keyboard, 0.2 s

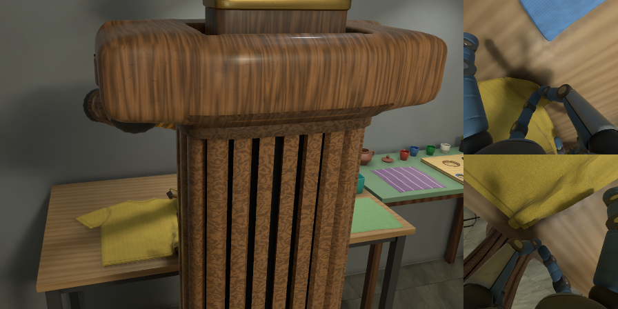R -95 829 1307, 0 100 0, 96 0 29, 0, tips 0 -11 180, 140 0 160, 0 5 175, -140 0 160. L -124 807 1628, 0 100 0, 90 0 43, 0, tips 0 7 177, 140 0 161, 0 -13 180, -140 0 161. Base. Camera 872, 1 37 93, 100 -3 0

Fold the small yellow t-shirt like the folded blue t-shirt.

R> d6 f5 L> d14 f12 w6 x1
